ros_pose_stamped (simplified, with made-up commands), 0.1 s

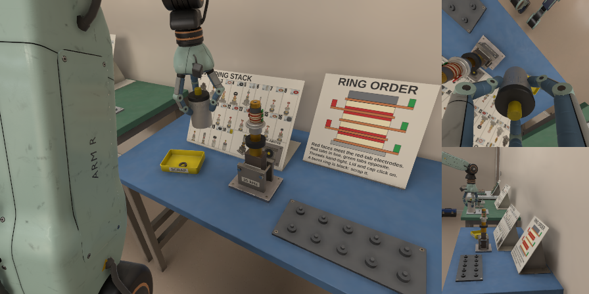R 396 163 294, 0 -1 -100, -26 97 -1, 47, tips 0 -32 146, 27 16 146, -27 16 146. Base. Camera -42 -220 559, 66 50 -57, 55 -83 -8
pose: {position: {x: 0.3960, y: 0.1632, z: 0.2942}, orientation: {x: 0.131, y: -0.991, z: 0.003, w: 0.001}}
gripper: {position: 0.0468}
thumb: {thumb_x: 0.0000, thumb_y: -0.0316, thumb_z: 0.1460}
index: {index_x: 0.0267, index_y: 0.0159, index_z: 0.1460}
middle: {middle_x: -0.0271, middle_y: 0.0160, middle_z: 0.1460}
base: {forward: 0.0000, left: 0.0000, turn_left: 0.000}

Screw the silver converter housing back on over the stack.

pose: {position: {x: 0.4118, y: 0.1437, z: 0.3412}, orientation: {x: 0.326, y: -0.945, z: 0.003, w: 0.001}}
gripper: {position: 0.0318}
thumb: {thumb_x: 0.0000, thumb_y: -0.0080, thumb_z: 0.1363}
index: {index_x: -0.0012, index_y: -0.0010, index_z: 0.1314}
middle: {middle_x: 0.0018, middle_y: -0.0010, middle_z: 0.1311}
base: {forward: -0.0002, left: -0.0002, turn_left: 0.000}
